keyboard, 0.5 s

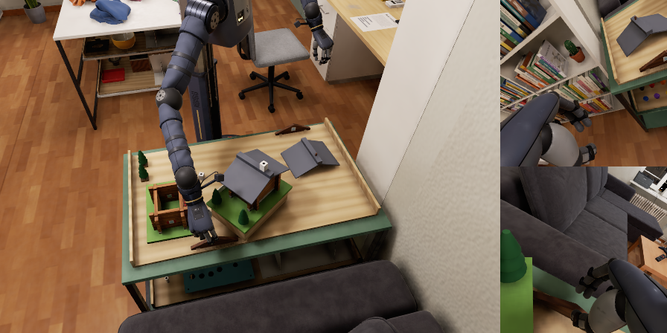R -132 1056 649, 20 98 4, 22 0 -98, 24, tips 15 27 124, 23 66 126, 6 66 125, -10 40 66, -21 39 60. L 327 927 1528, 0 100 0, -57 0 82, 24, tips 15 -27 124, 24 -66 125, 6 -66 125, -10 -40 66, -21 -39 60. Base. Camera 1144, 0 74 67, 100 1 0

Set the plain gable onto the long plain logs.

R> a1 f34 w1 x8 thumb 0 5 0 index 0 -6 0 middle 0 -5 0
